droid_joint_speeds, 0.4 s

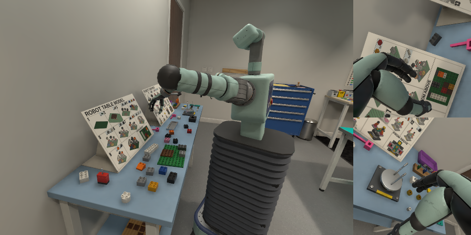R joints 14 78 1 124 88 -88 64, 437 -372 183, 0 0 -100, 100 0 0, 81, tips 13 -10 103, 18 89 104, 3 90 105. L joints 87 79 -80 126 81 -90 94, 479 264 193, 1 25 -97, -100 4 0, 47, tips 13 -9 105, 18 -69 105, 3 -69 105. Torso joints 257. Base. Camera -119 972 483, 51 -80 -33, -83 -55 5

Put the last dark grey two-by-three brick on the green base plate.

[-0.10, 0.03, 0.10, 0.07, 0.01, 0.01, 0.02, 0.00, 0.000, 0.000, 0.000, 0.000, 0.000, 0.000, 0.000, 0.000, 0.000, 0.01, 0.05, 0.00, 0.08, 0.01, -0.03, 0.05, 0.42, 0.000, 0.000, 0.000, 0.000, 0.000, 0.000, 0.000, 0.000, 0.000, 0.000, 0.102, 0.028, -0.335]
